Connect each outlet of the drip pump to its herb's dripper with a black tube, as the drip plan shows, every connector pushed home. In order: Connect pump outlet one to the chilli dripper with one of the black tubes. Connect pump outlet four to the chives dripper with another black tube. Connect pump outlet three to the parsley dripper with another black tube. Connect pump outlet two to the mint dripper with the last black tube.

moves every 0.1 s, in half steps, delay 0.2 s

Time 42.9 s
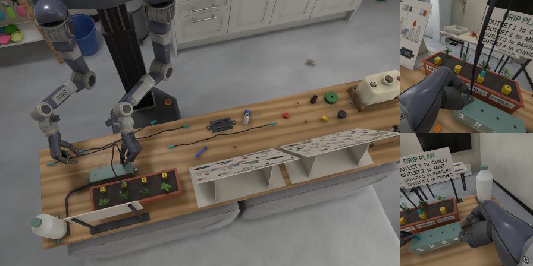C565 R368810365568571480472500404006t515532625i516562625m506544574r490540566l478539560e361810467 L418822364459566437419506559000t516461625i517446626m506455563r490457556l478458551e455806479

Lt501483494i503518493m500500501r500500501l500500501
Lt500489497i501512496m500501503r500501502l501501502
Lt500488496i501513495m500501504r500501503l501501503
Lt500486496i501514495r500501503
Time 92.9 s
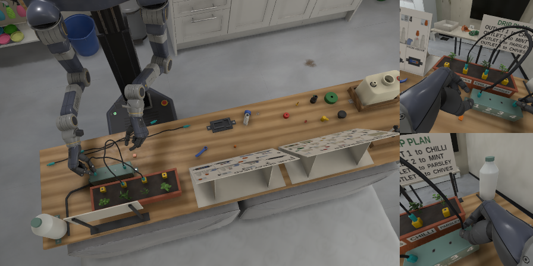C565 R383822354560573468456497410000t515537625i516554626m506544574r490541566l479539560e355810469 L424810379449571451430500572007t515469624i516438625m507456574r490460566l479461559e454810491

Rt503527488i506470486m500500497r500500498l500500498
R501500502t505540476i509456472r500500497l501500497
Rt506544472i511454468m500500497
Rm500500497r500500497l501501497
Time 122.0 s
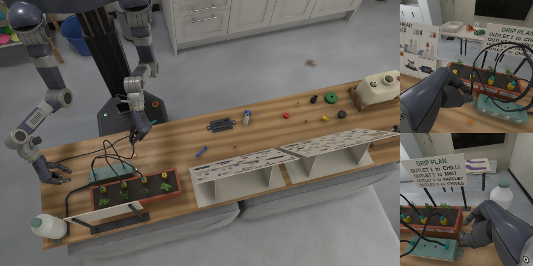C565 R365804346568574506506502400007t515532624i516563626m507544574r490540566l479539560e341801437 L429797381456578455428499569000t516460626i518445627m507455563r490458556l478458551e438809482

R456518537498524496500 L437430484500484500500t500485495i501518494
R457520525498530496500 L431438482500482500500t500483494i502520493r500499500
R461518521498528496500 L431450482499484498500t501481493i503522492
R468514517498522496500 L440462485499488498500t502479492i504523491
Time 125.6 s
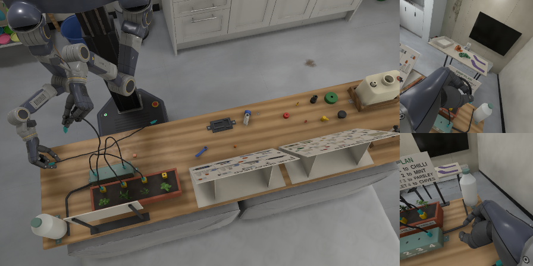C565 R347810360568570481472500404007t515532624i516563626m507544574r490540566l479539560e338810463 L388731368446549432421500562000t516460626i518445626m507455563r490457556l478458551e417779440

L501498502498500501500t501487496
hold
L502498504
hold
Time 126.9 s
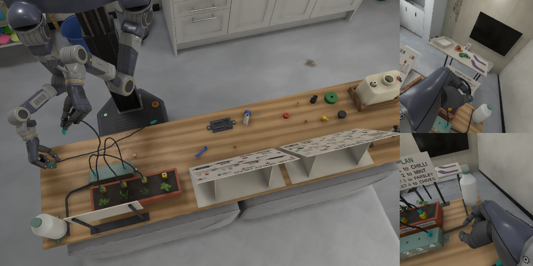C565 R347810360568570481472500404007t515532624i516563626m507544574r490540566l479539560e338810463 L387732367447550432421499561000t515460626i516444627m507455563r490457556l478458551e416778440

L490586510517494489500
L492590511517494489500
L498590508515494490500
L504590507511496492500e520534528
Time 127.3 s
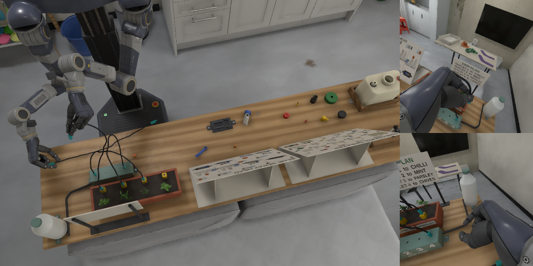C565 R347810360568570481472500404007t515532624i516563626m507544574r490540566l479539560e338810463 L386749368454561436418499558000t515460626i516444627m507455563r490457556l478458551e417785445

L507590505510496493500
L514590504509494495500
L514590504509496495500
L514592504508496493500
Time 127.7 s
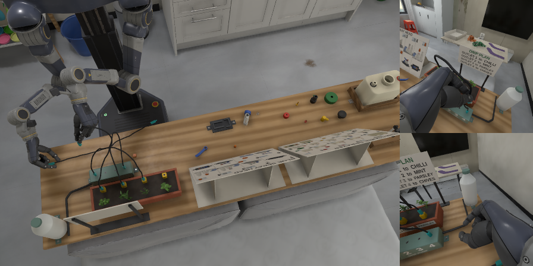C565 R347810360568570481472500404007t515532624i516563626m507544574r490540566l479539560e338810462 L386770369461570441416500555000t515460626i516444627m507455563r490457556l478458551e420793452

L514590501506496494500
L519586497505496497500
L522580490505496497500
L526570481
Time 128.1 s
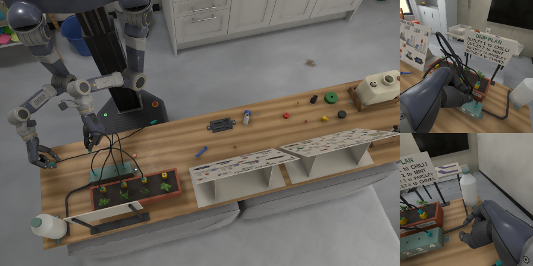C565 R347810360568570481472500404007t515532624i516563626m507544574r490540566l479539560e338810462 L389791369466575444414500552000t515460626i516444627m507455563r490457556l478458551e424800461

L527562474502498499500
L521552468t501486495i503517494
L514546467t501487496i503516495
L505536472t501486495i503517494
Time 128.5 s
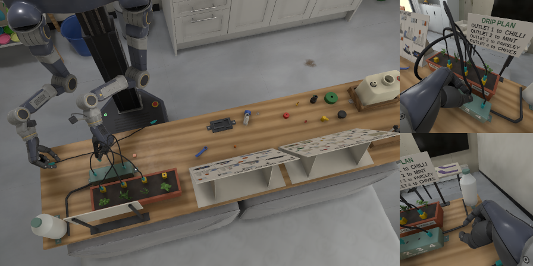C565 R347810360568570481472500404007t515532624i516563626m507544574r490540566l479539560e338810462 L394808365468577445413500550000t515460626i516444627m507455563r490457556l478458551e428803465

L498528480500500500500t501487496i503516495
L497518490
L498510496
L500504500
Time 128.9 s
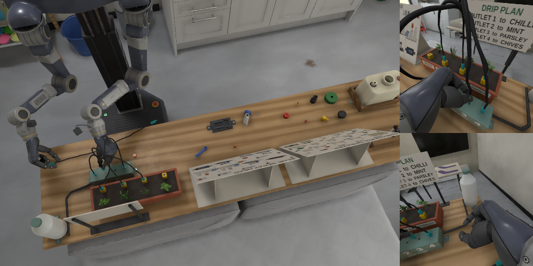C565 R347810360568570481472500404007t515532624i516563626m507544574r490540566l479539560e338810462 L396817358469578445413500550000t515460626i517444627m507455563r490457556l478458551e428802464

hold
hold
hold
hold
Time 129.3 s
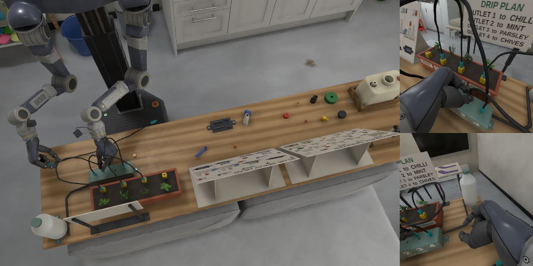C565 R347810360568570481472500404007t515532624i516563626m507544574r490540566l479539560e338810462 L395819358469578445413500550000t516460626i518445627m507455563r490457556l478458551e428802464

hold
hold
hold
hold
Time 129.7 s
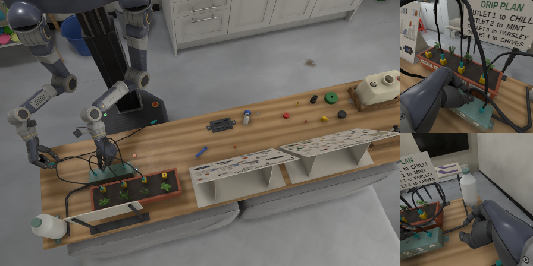C565 R347810360568570481472500404007t515532624i516563626m507544574r490540566l479539560e338810462 L395819358469578445413500550000t516460626i518445627m507455563r490457556l478458551e428802464

hold
hold
hold
hold
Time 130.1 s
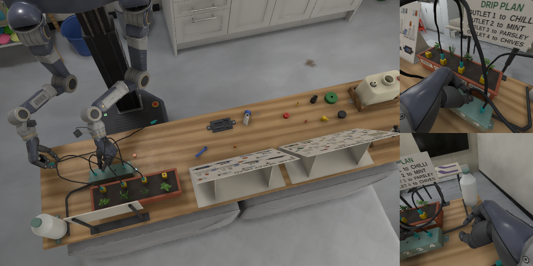C565 R347810360568570481472500404007t515532624i516563626m507544574r490540566l479539560e338810462 L395819358469578445413500550000t516460626i518445627m507455563r490457556l478458551e428802464

hold
hold
hold
L497502506504500498500
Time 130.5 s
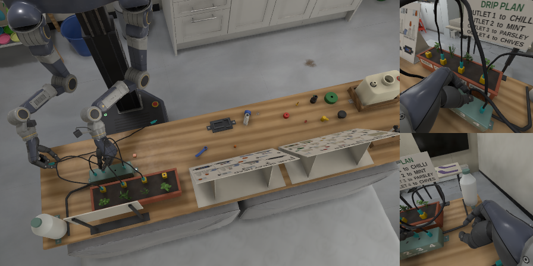C565 R347810360568570481472500404007t515532624i516563626m507544574r490540566l479539560e338810462 L395819358469578445413500550000t516460626i518445627m507455563r490457556l478458551e428802464

L494504510506500494500t500482494i502519493
L498504505i502520492
L504506500t498481494
L508506498
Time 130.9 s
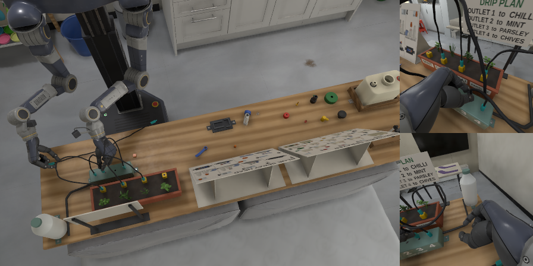C565 R347810360568570481472500404007t515532624i516563626m507544574r490540566l479539560e338810462 L394819359470580447413501550000t520460626i524445627m507455563r490457556l478458551e427801463

L508506498
L505506502i504522492
L504508503
L502516504t502482493i504524491
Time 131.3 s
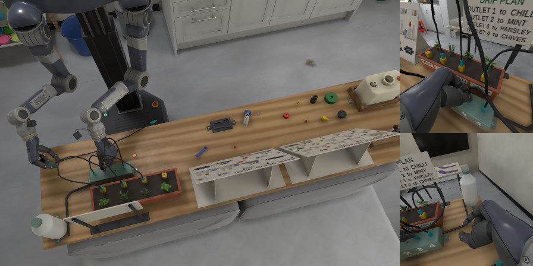C565 R347810360568570481472500404007t515532624i516563626m507544574r490540566l479539560e338810462 L396821358470580447413501550000t515458626i516443627m507455563r490457556l478458551e427801463

L503524505t502479492i505526490
L502522508t502481493i504524491
L504520507504500500500t500486495i502518494m500500502r500501502l500500501
Lt501489496i503515495m500501504r500501503l501501503
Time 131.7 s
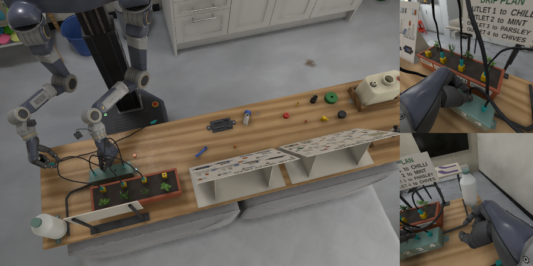C565 R347810360568570481472500404007t515532624i516563626m507544574r490540566l479539560e338810462 L395821358470579446413501550000t515459626i517444627m507455563r490457556l478458551e428802464

Lm500501505r500501504l501501504
L502520504m500501504r500501504l501501503
Lm500500503l500501502
hold
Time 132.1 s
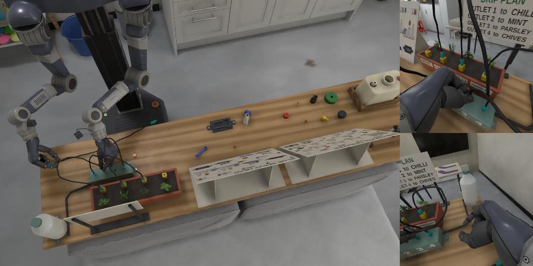C565 R347810360568570481472500404007t515532624i516563626m507544574r490540566l479539560e338810462 L396822358470579446413501550000t516461626i518446626m507456567r490458559l479459554e428802464

L503514505t499486496r500500501l500500501
L502508504m500500501
L501498502
L501490502
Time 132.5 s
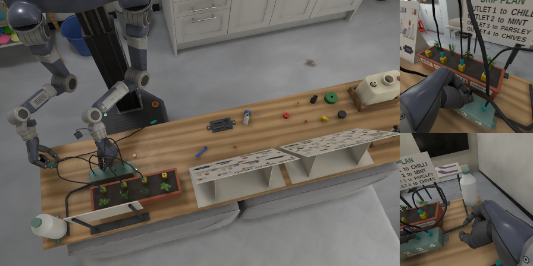C565 R347810360568570481472500404007t515532624i516563626m507544574r490540566l479539560e338810462 L396822358470579447413501550000t516461626i518446626m507456569r490459561l478460556e428802464

L499486503t500485496i501515495
L499484503t500484495i501516494m500500499
Lt500483494i502518493m500500498r500500499l500500499
Lt501483494i503520493m500500497r500500497l500499498
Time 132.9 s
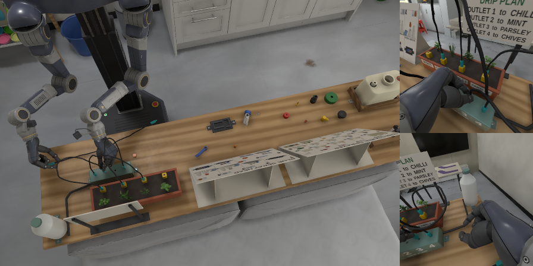C565 R347810360568570481472500404007t515532624i516563626m507544574r490540566l479539560e338810462 L395820358470580448413500550000t516460626i517445627m507456570r490459562l478460556e427801463

Lt500482494i502521492m500500497
Lt496482494m500500497r500500497l501499498
Lm500500497r500499497l501499498
Lm500500497l500499498
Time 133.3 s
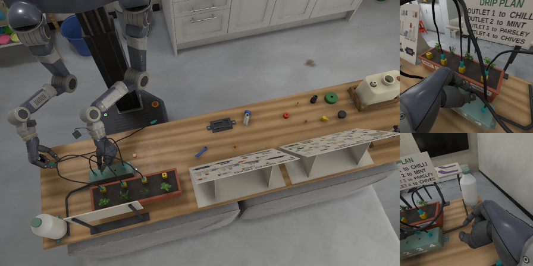C565 R347810360568570481472500404007t515532624i516563626m507544574r490540566l479539560e338810462 L395819358470580448413500550000t523460626i528446627m507456567r490459559l478459554e427801463

Lm500499498l500500498
Lr499499499
Lm500499499l500500499
hold
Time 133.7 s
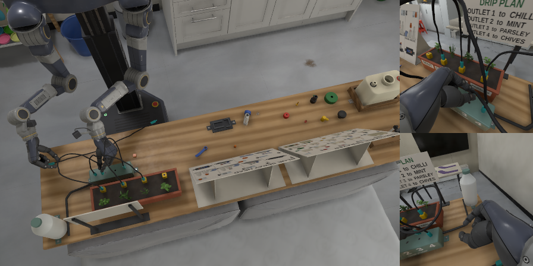C565 R347810360568570481472500404007t515532624i516563626m507544574r490540566l479539560e338810462 L395819358470580448413500550000t523460626i527445627m507456563r490458557l478458552e427801463

hold
L501498502505500497500
L502498504513500495500
L502496504520500494500
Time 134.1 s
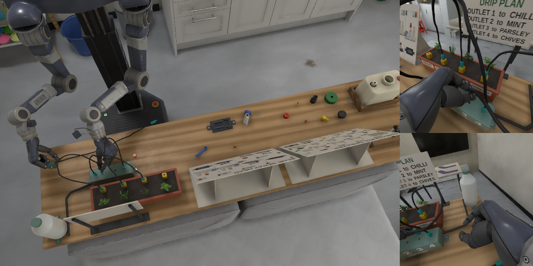C565 R347810360568570481472500404007t515532624i516563626m507544574r490540566l479539560e338810462 L395819358471580448413500550000t523460626i527445627m507455563r490457556l478458551e427801463

L504498503525500491500
L501498502522500490500
L502498504515500494500
L502498504507500496500
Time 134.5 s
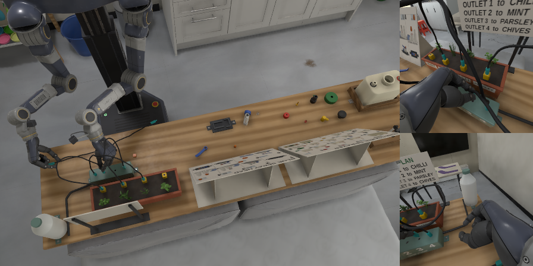C565 R347810360568570481472500404007t515532624i516563626m507544574r490540566l479539560e338810462 L396819359476589462413498550000t523460626i527445627m507455563r490457556l478458551e425797457

L502498504502500499500
hold
hold
hold
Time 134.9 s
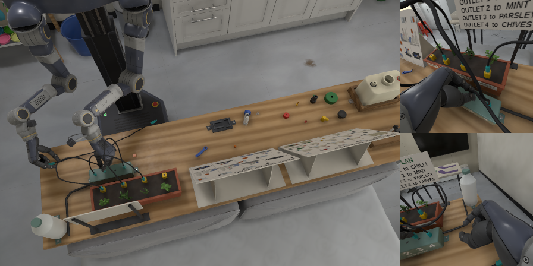C565 R347810360568570481472500404007t515532624i516563626m507544574r490540566l479539560e338810462 L396819359478591466413497550000t523460626i527445627m507455563r490457556l478458551e423795454

hold
L497500504
L494502506499500503500
L497504504
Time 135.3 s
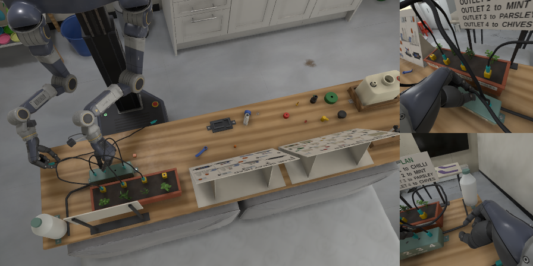C565 R347810360568570481472500404007t515532624i516563626m507544574r490540566l479539560e338810462 L396819359477591466413497550000t523460626i527445627m507455563r490457556l478458551e423795455

L504506500
L508506498
L508506498
L506506499
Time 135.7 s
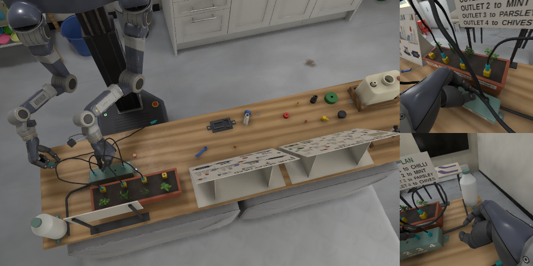C565 R347810360568570481472500404007t515532624i516563626m507544574r490540566l479539560e338810462 L396821359477591466413496550000t523460626i527445627m507455563r490457556l478458551e423796455

L503506501
L501512506
L501518506t494480493i493521492
L501516506t494477491i493523490
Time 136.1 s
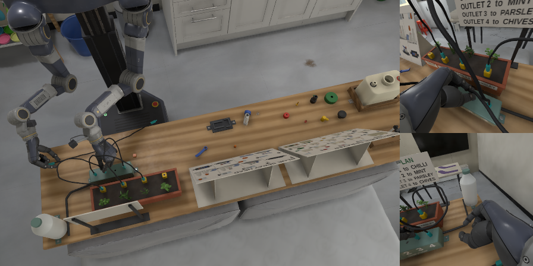C565 R347810360568570481472500404007t515532624i516563626m507544574r490540566l479539560e338810462 L396822358476591466413496549000t523460626i527445627m507455563r490457556l478458551e424796455

L503514505t497475490i497527488
Lt502476491
Lt502481493i504523491m500500501r500500501l501500501
Lt501487496i502517494m500501503r500501502l501501502
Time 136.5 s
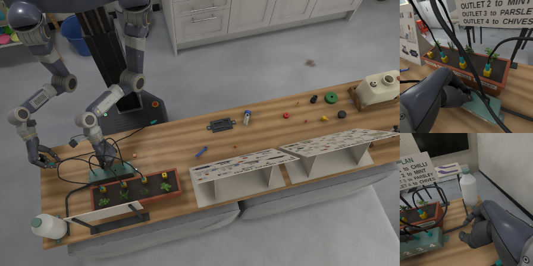C565 R347810360568570481472500404007t515532624i516563626m507544574r490540566l479539560e338810462 L396822358476590465413496550000t515459626i516444627m507455563r490457556l478458551e424796456

Lt501489496i502515495m500501504r500501503l501501503
Lm500501505r500501504l501501503
L503508505r500501503
L502500504m500500503
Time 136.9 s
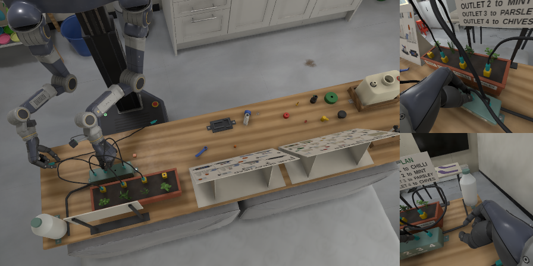C565 R347810360568570481472500404007t515532624i516563626m507544574r490540566l479539560e338810462 L396822358476590465413496550000t515459626i516444627m507456566r490458559l479459553e424796456

Lt500492498i501511497m500500502r500500502l500500502
L500502504t500501499i500502498m500500504r500500502l501501503
Lt500507499i499495499m500500505r500500502l500501504
Lt500509499i499494499r500500502l500501503
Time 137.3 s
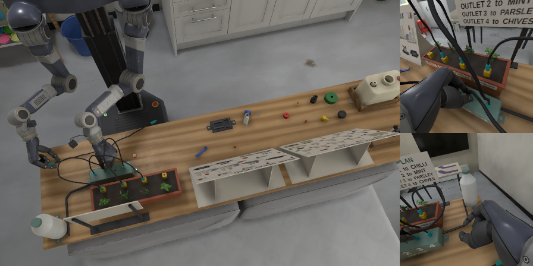C565 R347810360568570481472500404007t515532624i516563626m507544574r490540566l479539560e338810462 L396822358476591466413496550000t515460626i517444627m507456570r490459562l479460556e424796455

Lt500508499i499494499r500500502
L501498502t500504500i499497500
Lt500501500r500501501
Lr500501501
